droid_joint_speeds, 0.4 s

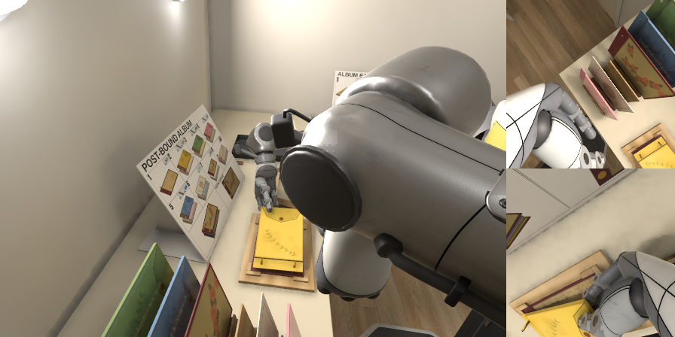R joints 42 48 -38 79 -76 87 -83, 573 -136 863, -33 93 -19, 6 -18 -98, 2, tips 17 39 134, 25 58 135, 6 56 135, -11 47 60. L joints 103 92 -87 110 -58 85 -50, 477 250 1125, 2 -76 -65, 2 -65 76, 10, tips 15 -31 134, 17 -69 135, 7 -47 80, -11 -43 71. Torso joints 648. Base. Camera 539 546 1411, 11 -85 -52, -99 -14 4

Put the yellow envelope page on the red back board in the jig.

[0.16, 0.03, -0.16, 0.08, -0.23, 0.05, 0.24, 1.00, 0.000, 0.000, 0.000, 0.000, 0.000, 0.000, 0.000, 0.000, 0.000, 0.000, 0.000, 0.000, 0.00, 0.00, 0.00, 0.00, 0.00, 0.00, 0.00, 0.90, 0.000, 0.000, 0.000, 0.000, 0.000, 0.000, 0.000, 0.000, 0.000, 0.000, 0.000, 0.000, 0.000, 0.000, 0.000, 0.000]
